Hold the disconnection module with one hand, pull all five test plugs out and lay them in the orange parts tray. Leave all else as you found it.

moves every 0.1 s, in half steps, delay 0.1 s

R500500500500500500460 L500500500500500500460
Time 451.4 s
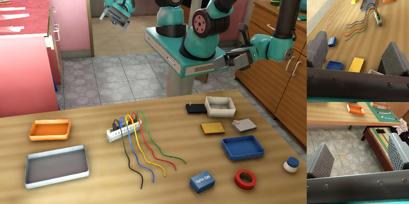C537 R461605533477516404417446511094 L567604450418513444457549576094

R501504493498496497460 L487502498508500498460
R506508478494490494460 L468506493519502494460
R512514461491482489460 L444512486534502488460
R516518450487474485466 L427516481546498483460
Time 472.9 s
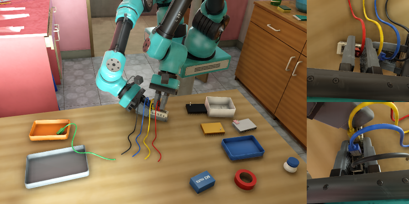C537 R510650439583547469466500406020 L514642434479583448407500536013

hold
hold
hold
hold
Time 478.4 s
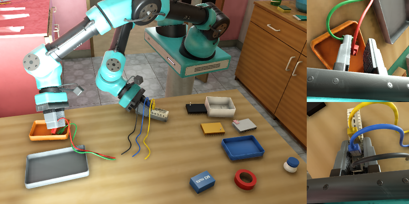C537 R510650439583547469465500406020 L430648409523576439460450423024

L497480506500500500518
L494454515
L495430519
L502418520499504498500
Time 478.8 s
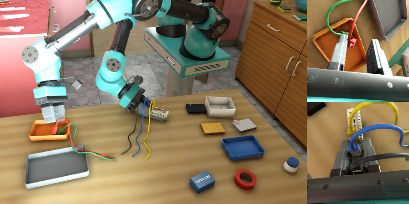C537 R510650439583547469465500406020 L429641411522576439460450423039

L525412509497512495500
L552416494495518491471
L572420485492522491500
L579424481492524491500
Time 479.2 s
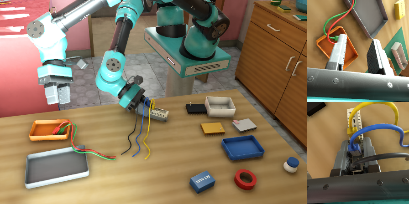C537 R510650439583547469466500406020 L437622412519573434450450429033

L578430479492524491500
L580430478491524491500
L582432482491524491500
L582436486491526491500
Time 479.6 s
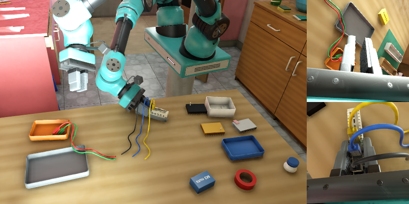C537 R510650439583547469466500406020 L455606407510567427435449444013

L584448499491528489500
L582462511493532483500
L571482524496532481500
L569494533498532480500
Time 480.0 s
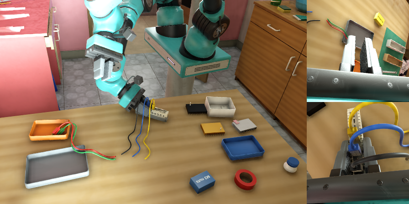C537 R510650439583547469465500406020 L473596408499562422419454464013

L565506539499532482500
L563510543501530481500
L564510544501532481500
L562510545501532481500
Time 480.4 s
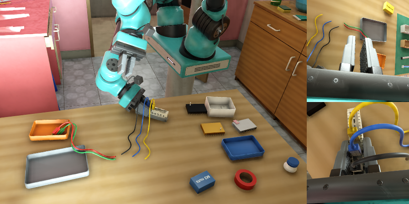C537 R510650439583547469466500406020 L487597417489563423407466486013

L568512547501532481500
L566514548502532483500
L566516548502532483500
L566524548504530482500
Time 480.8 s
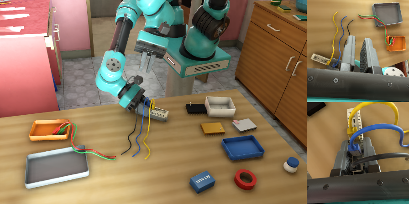C537 R510650439583547469466500406020 L502600427479565427403479510013

L557546548509528479500
L543570547513524479500
L527592544518520479500
L513600536518516479500
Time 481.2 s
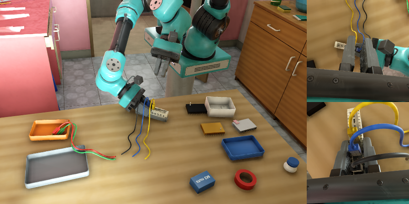C537 R510650439583547469466500406020 L513612438475574437405492529013

L495602524517512481500
L482588508512506489500
L482568492506504494500
L488544484
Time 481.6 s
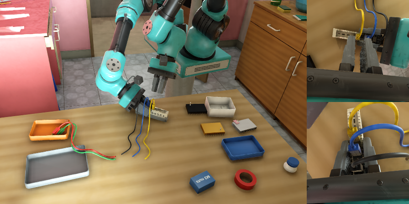C537 R510650439583547469465500406020 L511633442480582447407500536013

L493522488
hold
hold
hold
hold
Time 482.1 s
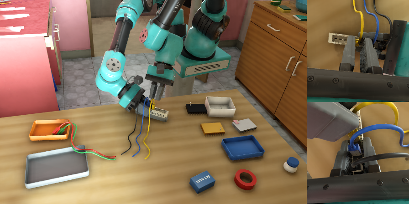C537 R510650439583547469465500406020 L510637440480583448407500536013

L499508494
L496518489502498499500
L495522487
L495522487
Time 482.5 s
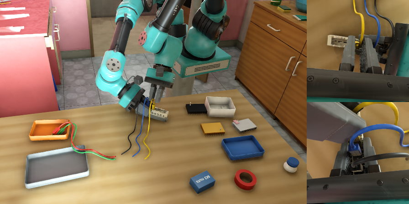C537 R510650439583547469465500406020 L509639438480583448407500535013

L496518489
L498510492
hold
L500502500
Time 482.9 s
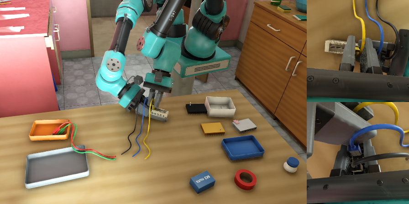C537 R510650439583547469465500406020 L509642436480583448407500536013

L500500500500500500487
hold
hold
hold
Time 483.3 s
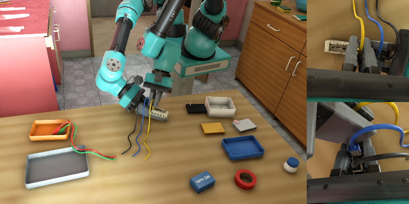C537 R510650439583547469466500406020 L509642436480583448407500536007

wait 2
L500494500
L500488500
L500480500
L500474500
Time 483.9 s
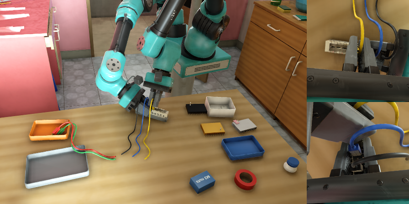C537 R510650439583547469465500406020 L509641436480583448406500535007

L503472501
L504474503
L504484503
hold
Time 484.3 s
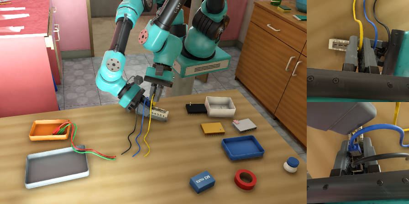C537 R510650439583547469465500406020 L509636436480583448406500535007

hold
L500500500
L500496500498500501500
L503478498
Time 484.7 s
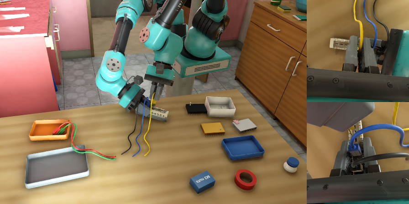C537 R510650439583547469465500406020 L510635437480583448406500535007

L507454492497498504500
L501426481491492509500
L493408474485488515500
L482400469483484519500
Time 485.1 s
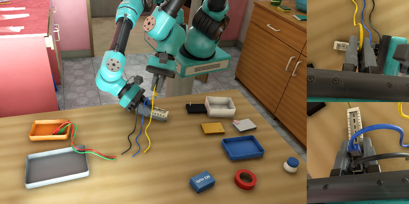C537 R510650439583547469466500406020 L510622434478579443405497532007

L471406461482478521500
L457426456487474521500
L448448451490472519500
L440472451494468517500
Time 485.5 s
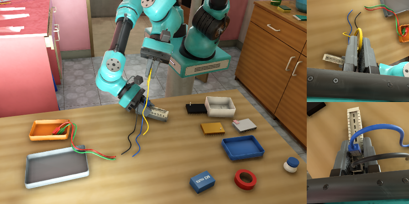C537 R510650439583547469465500406020 L502604425478569431402485516007

L438486450498466517500
L438494450500468516500
L436494451498468517500
L438494455498466517500
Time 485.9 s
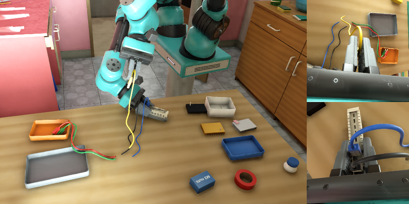C537 R510650439583547469466500406020 L489601414488566426404473491007

L442494457498468517500
L442496457498468517500
L438498459499468519500
L431510467501466518500
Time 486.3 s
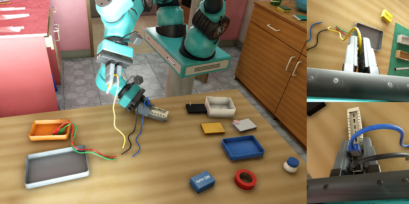C537 R510650439583547469465500406020 L475600405499564423414460468007

L426524478503468517500
L416542490506470515500
L413556501507472512500
L415566511508474509500
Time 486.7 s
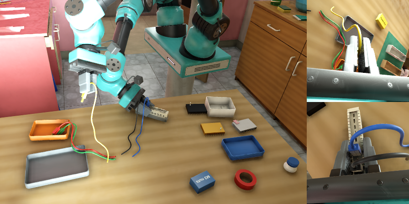C537 R510650439583547469465500406020 L458606401510567427430452447007

L418568518508476509500
L419568520506476510500
L418568518506476510500
L423572518506476510500
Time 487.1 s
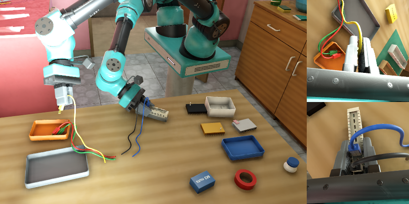C537 R510650439583547469465500406020 L440621405518572433445451432007

L429578517506478510500
L450582512502484508500
L469586506501490506500
L488570502
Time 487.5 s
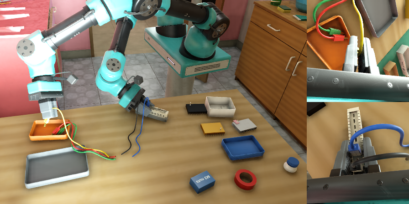C537 R510650439583547469465500406020 L427639408523575439459450423007

L497550499
L500524500
hold
L500502500
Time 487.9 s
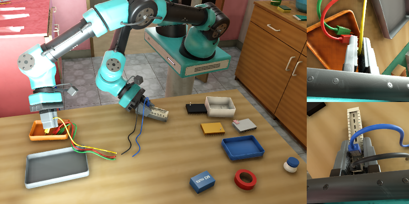C537 R510650439583547469465500406020 L426648408523576439460450423007

hold
hold
hold
L500500500500500500517
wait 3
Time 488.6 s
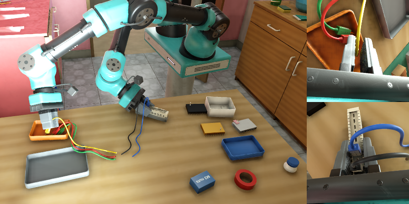C537 R510650439583547469465500406020 L426648408523576439460450423018

hold
hold
hold
hold
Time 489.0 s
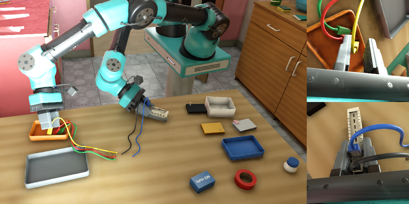C537 R510650439583547469465500406020 L426648408523576439460450423024

R501504502 L497478506500500500518
R501500502500500500510 L496454514
R501500502500500500507 L496428521500502500500
L503414521499504498500
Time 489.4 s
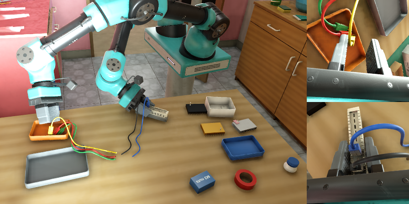C537 R510650439583547469466500406029 L425641410523576439460450423038

L529412511497510495500
L560420496497516490471
R492500502 L576424485496520489500
R482500505 L582430482494522490500
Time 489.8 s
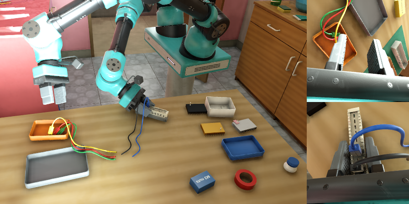C537 R510650439583547470466500406027 L434622411520573435450450429034

R474500510 L582434484493522492500
R470500512 L584432483493522492500
R475502509 L584432483492522491500
R485502506 L587434488492522491500
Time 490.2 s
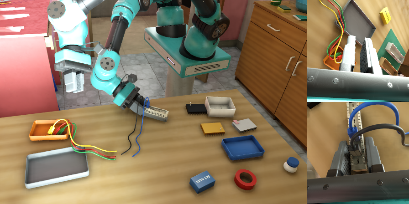C537 R504650441583547469465500406027 L452607407513568428435451442013

R493500504 L585446500494526490500
R497500502500500500473 L585458512494530485500
L572478526496532484500
L563492535497532483500
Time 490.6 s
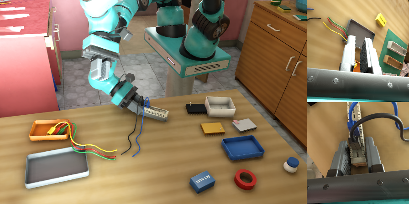C537 R503650442583547470466500406022 L471597408503564423421455459013

L556502542499532482500
L551508547501534481500
L551512550502534483500
L549512550502532483500
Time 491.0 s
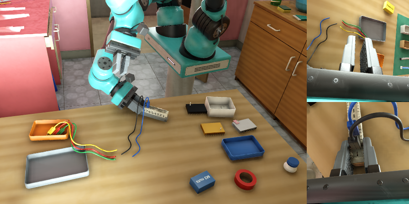C537 R503650442583547470466500406020 L483597418491564424408466482013

L552512551500534484500
L552512551500534484500
L552512551503532485500
L552518551505532484500
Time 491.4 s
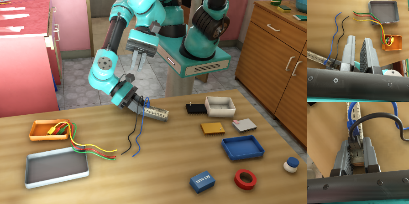C537 R503650442583547470466500406020 L494600429480566427403478507013

R500502500 L548540553505532481500
L540566551509528479500
R500504500 L530588545515522478500
R500506500 L519602538520516478500
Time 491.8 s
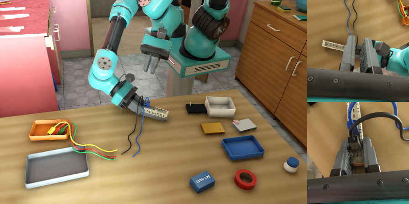C537 R503650442583547469466500406020 L504611440475573437404491528013

L509606520517512481500
L502598503513508486500
L497574490507504492500
L493548483
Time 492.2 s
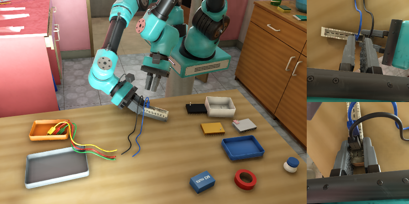C537 R503650442583547469466500406020 L506633444480582447406500535013

L495522487
hold
hold
hold
L498508497502502499500
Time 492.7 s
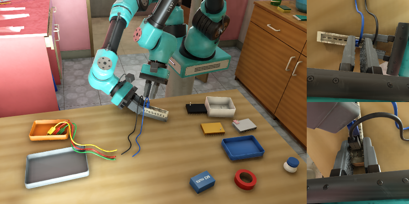C537 R503650442583547469466500406020 L505637442480583447407500536013

L496516493
L496522489
L495520487
L496516489
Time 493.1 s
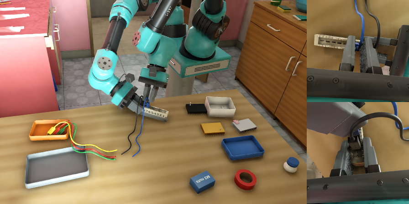C537 R503650442583547469466500406020 L504640440480583448407500536013

L496510493
L498506497
hold
hold
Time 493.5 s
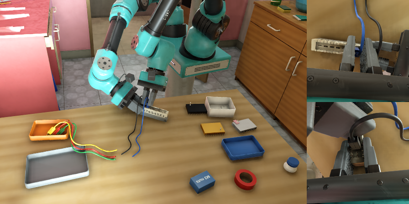C537 R503650442583547469466500406020 L504642438480583448407500536013

L500500500500500500487
hold
hold
hold
hold
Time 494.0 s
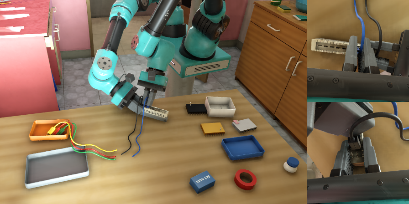C537 R503650442583547469466500406020 L504642438480583448407500536007

hold
L500494500
L500488500499500498500
L500480500
L500474500
L503470501
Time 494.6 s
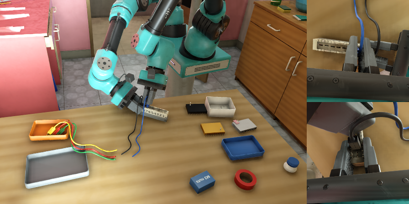C537 R503650442583547469466500406020 L504640438480583448407501536007

L505472504
L504482503
hold
hold
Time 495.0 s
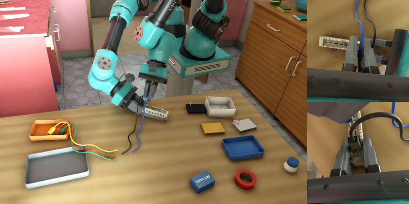C537 R503650442583547469466500406020 L504635439480583448407501536007

hold
L503480498498500501500
L505456493497500504500
L501430486493494508500
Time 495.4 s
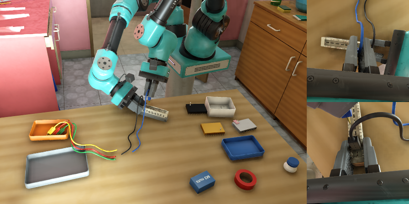C537 R503650442583547469466500406020 L505632439480582447407501536007

L493410476487488514500
L485402469483484519500
L478406464484480520500
L468426459487476519500
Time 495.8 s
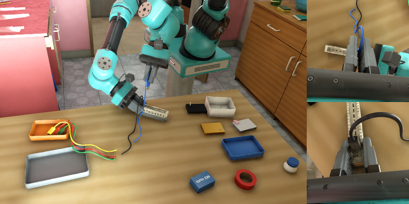C537 R503650442583547469466500406020 L503612433477574437404493527007

L460446454490472519500
L454468450494470517500
L449484450497468515500
L448492451499468514500
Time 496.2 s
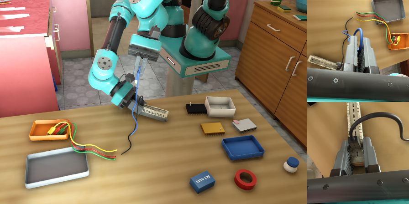C537 R503650442583547469466500406020 L494602423482568429402481507007

L448494451499468514500
L450494452499468514500
L451494454497468515500
L452494456497468515500
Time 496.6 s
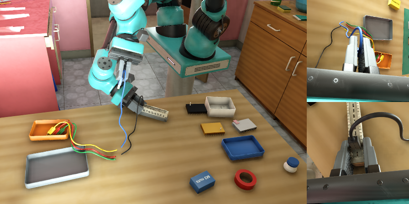C537 R503650442583547469466500406020 L482600412493566425406470483007

L450496457498468517500
L445502460500468516500
L439510465502470515500
L429524476502470515500
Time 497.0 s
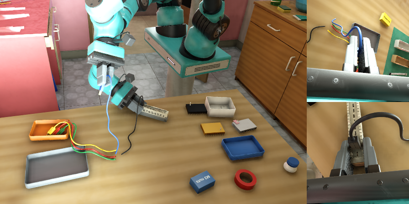C537 R503650442583547469466500406020 L471600403504565424418459460007

L422538488503470514500
L416552501506474510500
L416558510506478510500
L418562514506480510500
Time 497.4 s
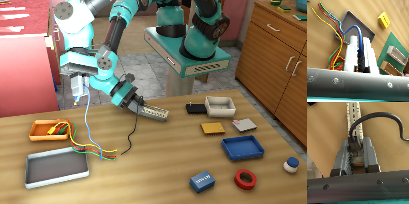C537 R503650442583547469466500406020 L453609401514569429432454442007

L419560515505480509500
L418562516505480509500
L418564516504478511500
L424566515502478512500
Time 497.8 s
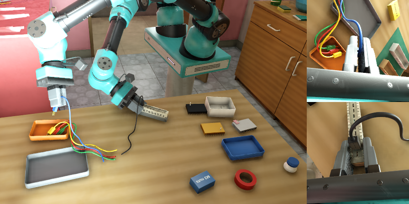C537 R503650442583547469466500406020 L435623405520573435446452430007

L433572515504482511500
L453580510502488508500
L472580504500492504500
L489566501
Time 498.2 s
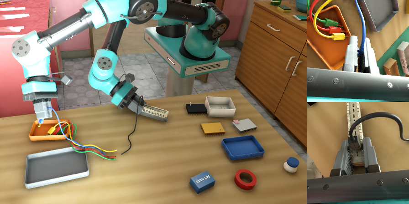C537 R503650442583547469466500406020 L422639408523576439459451423007

L498544501499500503500
L500522500
hold
hold
